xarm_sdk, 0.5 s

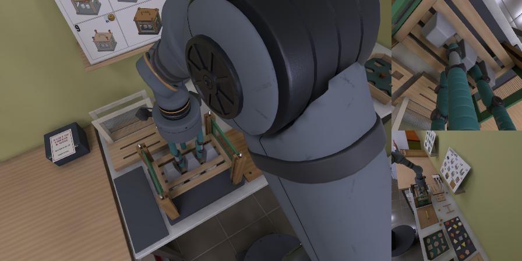R 467 206 150, -1 -1 -100, -100 0 1, 48. Base. Camera 192 273 670, 53 -19 -82, -46 -89 -9
arm.set_servo_cartesian([466.7, 206.0, 149.8, 179.4, -0.4, -90.0])
arm.set_gripper_position(316)
base.move(0.0, 0.0, 0.0)

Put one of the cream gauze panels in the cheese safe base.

arm.set_servo_cartesian([471.3, 208.7, 166.7, 179.1, -0.9, -87.8])
